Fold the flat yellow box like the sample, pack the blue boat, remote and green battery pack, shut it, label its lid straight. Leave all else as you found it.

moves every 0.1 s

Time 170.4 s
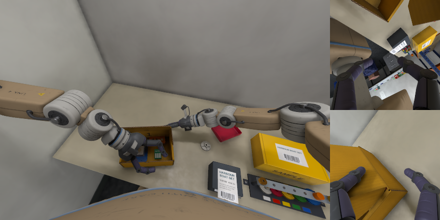C552 R501642335416552512549565558078t500452645i500547647e594569295 L494612281567571480563458565049t500533646i500467647e394544295 E500552

R501498499
L499500499
Rt500499501
L500499499
R500499500
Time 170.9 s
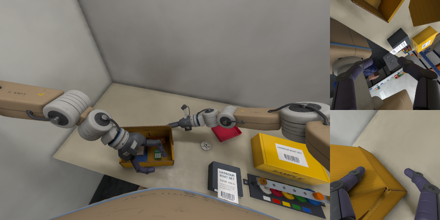C552 R501641335416552512549565558079t500451646i500547647e594569295 L493612281567571480563458565049t500533646i500467647e394544295 E500552

R500499501 B499500500
R501499502 B497501500
R502498504 B494502500
R502498506 B492502500
R502498509 B490502500
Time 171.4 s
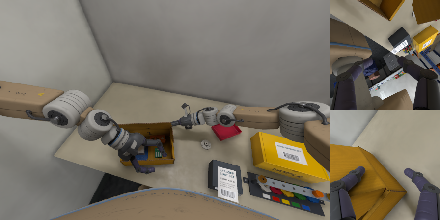C552 R502641337416552512549565558079t500452646i500547647e593569295 L493612281567571481563458565049t500533646i500467647e394544295 E500552

R503498510 B488503500
R504499513 B486504500
R504499513 B485504500
R504498513 B484504500
R504498513 B484504500
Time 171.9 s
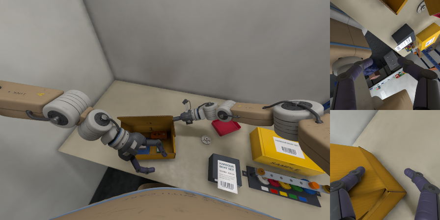C552 R504641344416552512549565558079t500452646i500547647e589569297 L493612281567571480563458565049t500533646i500467647e394544296 E500552

R504499513 L500499499 B485504500
R504499512 B486504500
R504499512 B487504500
R503498510 B489503500
R502498507 B491502500
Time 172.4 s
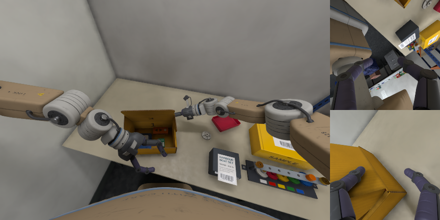C552 R506641351416552512549565558079t500452646i500547647e584569298 L493612281567571481563458565049t500533646i500467647e394544296 E500552

R502498504 B493502500
R502499502
hold
hold
hold
